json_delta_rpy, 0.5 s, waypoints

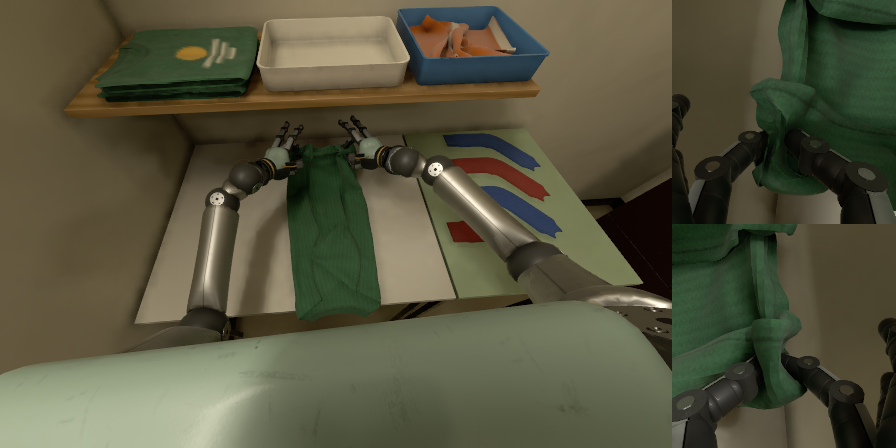R 718 -112 933, 75 54 -39, 49 -4 87, 0, tips 0 -18 142, 23 78 145, 0 -1 145, -23 86 142. L 711 49 931, 76 -51 -40, -48 -3 -88, 0, tips 0 9 143, 23 -78 145, 0 -8 147, -23 -89 140. Base. Head -6 59. Camera 123 -9 1456, 51 -6 -86, -11 -99 0

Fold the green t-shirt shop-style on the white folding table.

{"right": {"position": {"x": 36.8, "y": 1.7, "z": 0.3}, "rotation": {"roll": -0.1, "pitch": -0.1, "yaw": 0.0}, "thumb": {"thumb_x": 0.0, "thumb_y": 27.4, "thumb_z": -14.0}, "index": {"index_x": 0.0, "index_y": -0.3, "index_z": 0.1}, "middle": {"middle_x": 0.0, "middle_y": -39.4, "middle_z": -35.6}, "ring": {"ring_x": 0.0, "ring_y": 0.6, "ring_z": -0.4}}, "left": {"position": {"x": 37.6, "y": 1.6, "z": -0.2}, "rotation": {"roll": 0.0, "pitch": -0.1, "yaw": 0.1}, "thumb": {"thumb_x": 0.0, "thumb_y": -29.9, "thumb_z": -19.5}, "index": {"index_x": 0.0, "index_y": -0.4, "index_z": -0.2}, "middle": {"middle_x": 0.0, "middle_y": 45.7, "middle_z": -38.0}, "ring": {"ring_x": 0.0, "ring_y": -0.6, "ring_z": -0.1}}, "base": {"forward": -34.8, "left": -0.1, "turn_left": 0.1}}
